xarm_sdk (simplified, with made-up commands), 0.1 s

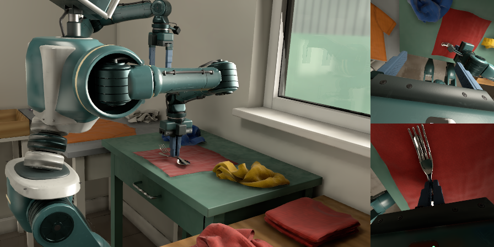R 396 22 851, 0 0 -100, 100 -2 0, 6. L 423 189 1148, 0 0 -100, 0 -100 0, 110. Base. Camera -340 -1106 1291, 55 80 -24, 83 -56 4
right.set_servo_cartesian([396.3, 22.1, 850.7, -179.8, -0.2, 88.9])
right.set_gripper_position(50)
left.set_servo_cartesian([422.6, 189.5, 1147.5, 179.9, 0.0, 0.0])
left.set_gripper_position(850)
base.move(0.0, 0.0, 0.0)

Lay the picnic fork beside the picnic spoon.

right.set_servo_cartesian([396.1, 22.2, 850.8, -179.8, -0.2, 88.9])
right.set_gripper_position(31)
